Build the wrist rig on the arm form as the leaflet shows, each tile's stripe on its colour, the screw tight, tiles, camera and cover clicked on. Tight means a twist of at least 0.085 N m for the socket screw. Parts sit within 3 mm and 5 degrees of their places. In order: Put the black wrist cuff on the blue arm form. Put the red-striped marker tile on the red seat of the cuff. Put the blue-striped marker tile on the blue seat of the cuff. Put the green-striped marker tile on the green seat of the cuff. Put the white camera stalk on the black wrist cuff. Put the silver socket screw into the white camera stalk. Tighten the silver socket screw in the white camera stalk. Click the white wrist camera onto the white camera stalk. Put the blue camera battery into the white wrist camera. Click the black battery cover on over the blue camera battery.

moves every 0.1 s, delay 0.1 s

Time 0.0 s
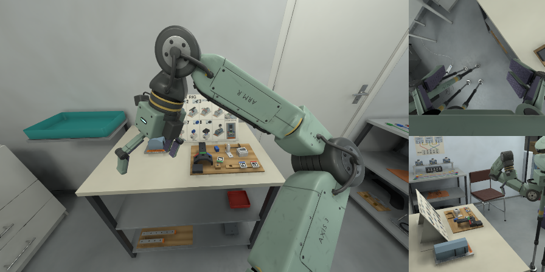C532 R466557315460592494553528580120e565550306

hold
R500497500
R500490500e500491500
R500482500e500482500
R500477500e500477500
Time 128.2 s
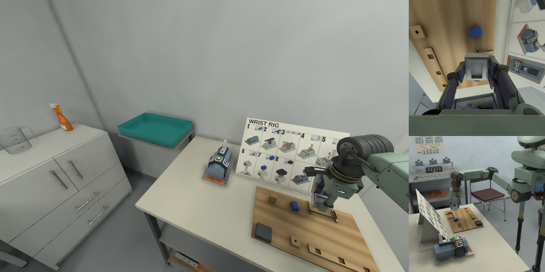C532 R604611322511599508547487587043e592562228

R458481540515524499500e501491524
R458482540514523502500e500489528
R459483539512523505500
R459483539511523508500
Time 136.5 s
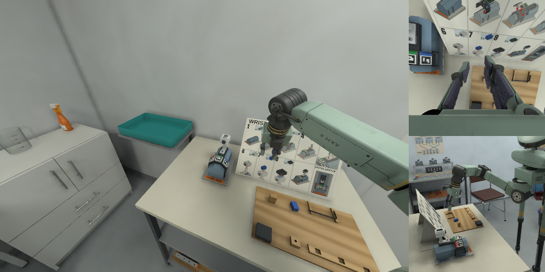C532 R568589358516594531595493470031e590553258

R530530466493497502500
R529532466494496503500e505516466
R527533467495496505500
R525532470496497505500
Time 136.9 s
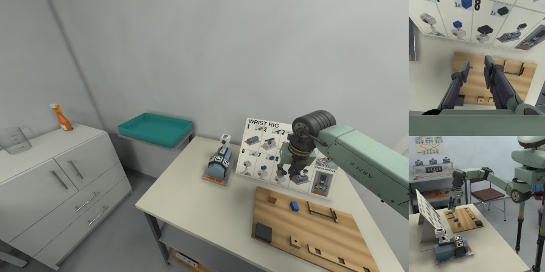C532 R579600345513596524597492475031e594560242

R522532474498497505500
R517530480499498504500
R512526487499499502500
R506519493
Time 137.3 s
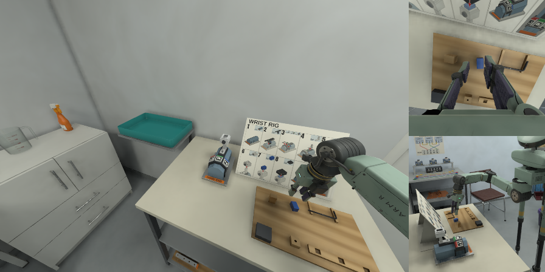C532 R590616331504598520598500481031e594571230

R502511498
R500505500
R500502500
R500500500
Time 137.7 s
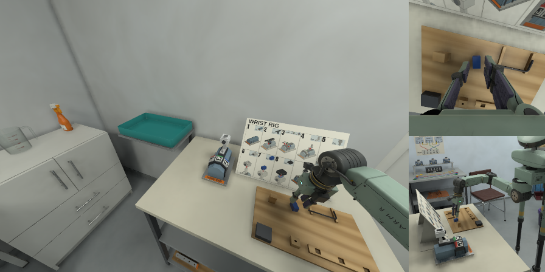C532 R592622330504598519598500481031e594574228

hold
hold
R500508501500498500500
R500515501500496500500
R500516501
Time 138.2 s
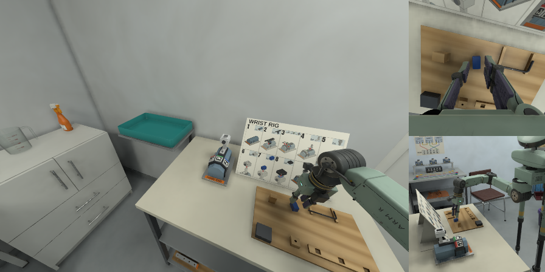C532 R592622330504598519598500482031e595574228

R500512500500499500500
R499506500
hold
hold
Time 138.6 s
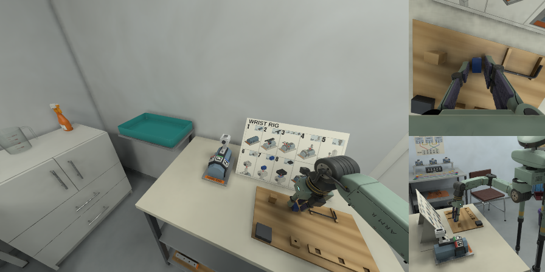C532 R592628330503598519599500485031e595577228

R500500500500500500469
hold
hold
hold
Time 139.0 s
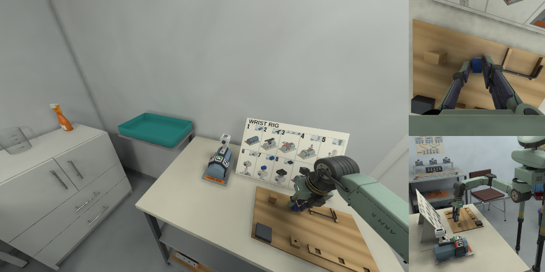C532 R592628330503598520599500485028e595577228

hold
hold
hold
hold
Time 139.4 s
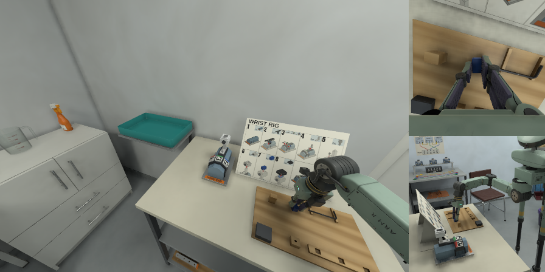C532 R592628330503598520599500485019e595577228

R500495500
R500488500
R496478504501500500500
R491471511501501499500
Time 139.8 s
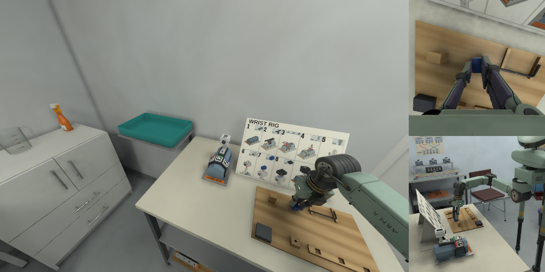C532 R592626330503598519599500485019e595576228

R483468520502502497500
R476467528504504495500
R471469532505505494500
R470471534505505495500
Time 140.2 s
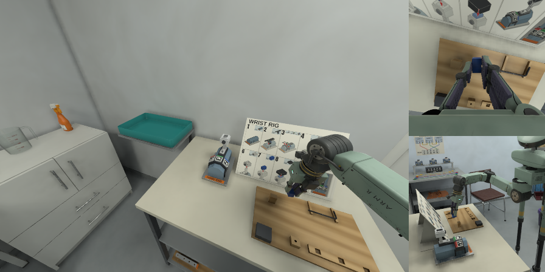C532 R585612338508597523598496482019e595567236

R469474535505505497500
R469476535505505498500
R468476536505504500500
R468476536504504502500
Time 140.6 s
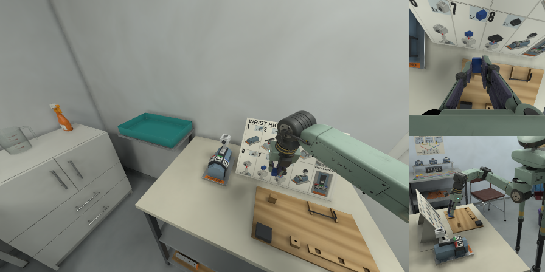C532 R571600354516595528596492473019e592557253

R467477536503504504500
R467478536503504506500
R467479537503504507500e486496538
R466480537503503507500
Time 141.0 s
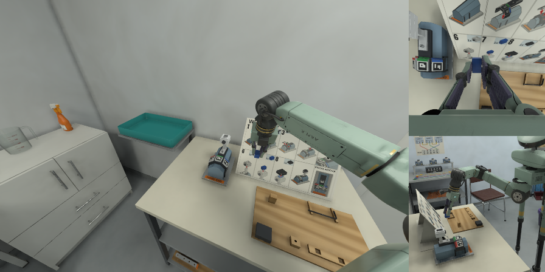C532 R557590370512594532594499467019e587551270

R467481536503503508500
R466482537503503508500
R467485536502503507500
R468490535502503506500
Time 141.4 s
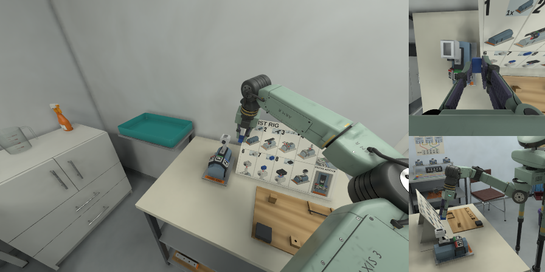C532 R542581386503594534592511462019e579549288

R474498528
R481505520502501502500
R491509511
R498509504
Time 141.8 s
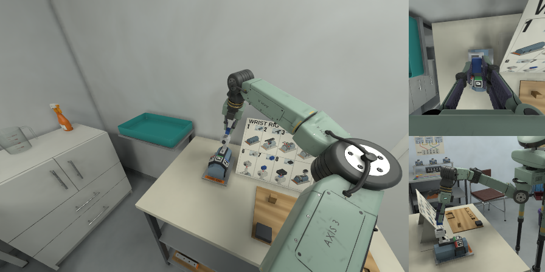C532 R530580399498593536590517460019e570549300

R500506501
hold
hold
hold
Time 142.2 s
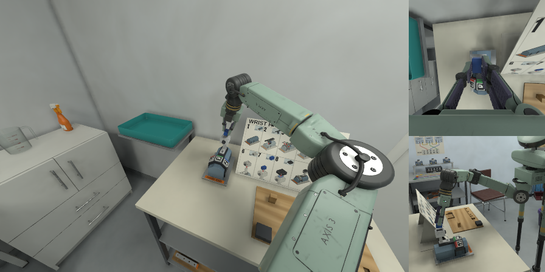C532 R529582400498593537590518460019e570550300

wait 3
R499504500499500499500
R499507500
R499507500
R500505500
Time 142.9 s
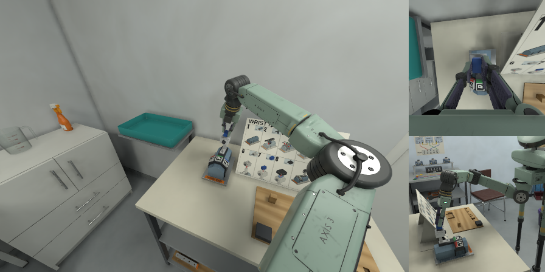C532 R529584400499593536590517460019e570550301

R500502499
hold
R501500499499500499500
R501500499498500499500
